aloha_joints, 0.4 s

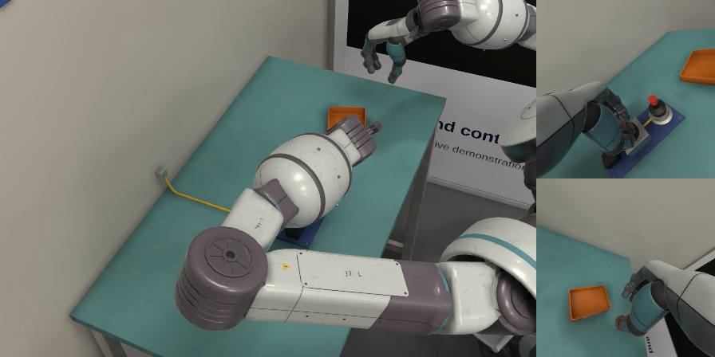R joints 118 49 -56 123 64 -102 62, 688 -164 184, 0 0 -100, 100 0 0, 41, tips 22 28 153, 30 88 155, 6 89 154. L joints -16 125 60 139 68 -76 96, 599 171 85, 0 -2 -100, -98 -18 1, 31, tips 22 -34 153, 30 -84 154, 5 -85 154. Torso joints 279. Camera -91 823 1133, 54 -42 -73, -65 -76 -5
[-0.280, 2.180, 1.039, 2.424, 1.179, -1.324, 1.682, 0.26, 0.022, -0.034, 0.153, 0.030, -0.084, 0.154, 0.005, -0.085, 0.154, 2.051, 0.860, -0.976, 2.145, 1.124, -1.779, 1.084, 0.34, 0.022, 0.028, 0.153, 0.030, 0.088, 0.155, 0.006, 0.089, 0.154, 0.279]

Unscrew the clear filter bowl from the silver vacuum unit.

[-0.316, 2.441, 1.062, 2.286, 1.479, -1.722, 2.470, 0.13, 0.021, -0.057, 0.146, 0.029, -0.071, 0.150, 0.006, -0.076, 0.152, 2.051, 0.859, -0.976, 2.145, 1.123, -1.780, 1.086, 0.34, 0.022, 0.027, 0.154, 0.030, 0.088, 0.154, 0.006, 0.089, 0.154, 0.280]
